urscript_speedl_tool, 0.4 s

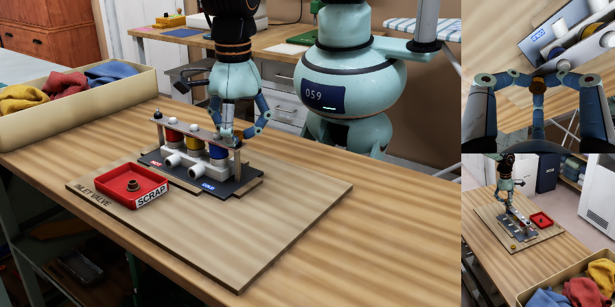R -3 328 678, 0 100 0, 26 0 97, 20, tips 0 -19 132, 15 9 132, -15 9 132. Base. Camera 436, -2 46 89, 100 4 0

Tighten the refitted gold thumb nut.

speedl(in_tool([0.000, 0.000, 0.000, 0.00, 0.00, -0.01]), a=5)
rq_move(193)
set_thumb([0.000, -0.021, 0.002])
set_index([0.024, 0.015, 0.005])
set_middle([-0.025, 0.016, 0.005])
set_base([0.000, 0.000, 0.000])
